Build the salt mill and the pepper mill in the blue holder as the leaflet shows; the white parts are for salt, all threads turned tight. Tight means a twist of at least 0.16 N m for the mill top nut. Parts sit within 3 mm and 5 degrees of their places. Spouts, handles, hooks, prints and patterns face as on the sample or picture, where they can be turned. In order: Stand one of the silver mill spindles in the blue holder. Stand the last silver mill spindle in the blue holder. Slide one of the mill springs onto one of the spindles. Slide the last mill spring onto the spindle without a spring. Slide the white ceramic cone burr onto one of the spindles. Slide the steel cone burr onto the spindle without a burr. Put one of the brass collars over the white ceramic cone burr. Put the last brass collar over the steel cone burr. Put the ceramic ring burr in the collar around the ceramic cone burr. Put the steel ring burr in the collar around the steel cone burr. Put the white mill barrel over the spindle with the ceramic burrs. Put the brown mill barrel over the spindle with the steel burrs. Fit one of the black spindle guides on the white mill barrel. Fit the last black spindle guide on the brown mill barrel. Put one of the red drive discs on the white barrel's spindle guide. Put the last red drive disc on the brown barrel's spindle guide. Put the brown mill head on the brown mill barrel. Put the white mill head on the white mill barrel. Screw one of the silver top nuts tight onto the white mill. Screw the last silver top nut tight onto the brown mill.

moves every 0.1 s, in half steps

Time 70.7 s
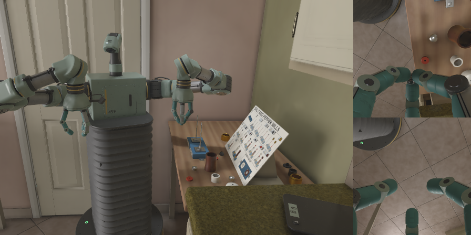C519 R414597472500600500483500401043t500470646i526515646m474515647e351565457 L512596508500600500588500547006t500509646i510495646m488494647e559563553

B504493521
B505491527
B506488533
B506486539
B508484545
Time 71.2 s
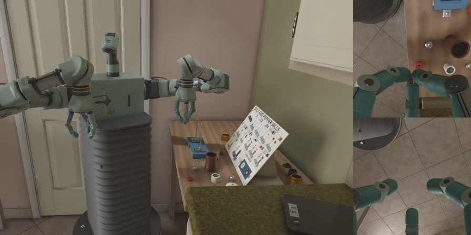C519 R421598467500600501494501400043t500470646i526515646m474515647e360565446 L515596512500600500583500556006t500509646i510495646m488494647e557563562

B509482550
B510481555
L500498500 B510479560
Lt499494497i489504494m513507492 B512477565
B513476570
